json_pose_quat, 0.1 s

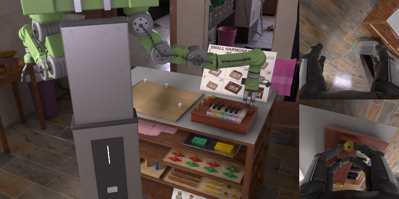R 56 -745 894, 3 7 -100, -90 43 0, 20, tips 19 -18 146, 18 18 146, -18 6 142, -18 -6 142. L 398 348 1011, 0 0 -100, 0 -100 0, 126, tips 18 74 147, 18 -74 147, -18 -74 147, -18 74 147. Base. Camera -1388 -14 1715, 88 -13 -45, -16 -99 -4
{"right": {"position": [0.056, -0.745, 0.894], "rotation": [0.032, -0.535, 0.844, 0.021], "gripper": 0.020, "thumb": [0.019, -0.018, 0.146], "index": [0.018, 0.018, 0.146], "middle": [-0.018, 0.006, 0.142], "ring": [-0.018, -0.006, 0.142]}, "left": {"position": [0.398, 0.348, 1.011], "rotation": [0.001, -1.000, 0.000, 0.001], "gripper": 0.126, "thumb": [0.018, 0.074, 0.147], "index": [0.018, -0.074, 0.147], "middle": [-0.018, -0.074, 0.147], "ring": [-0.018, 0.074, 0.147]}, "base": [0.000, 0.000, 0.000]}

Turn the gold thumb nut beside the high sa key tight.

{"right": {"position": [0.062, -0.751, 0.894], "rotation": [0.032, -0.311, 0.950, 0.012], "gripper": 0.005, "thumb": [0.019, -0.009, 0.143], "index": [0.018, 0.006, 0.142], "middle": [-0.018, 0.007, 0.143], "ring": [-0.018, -0.007, 0.143]}}
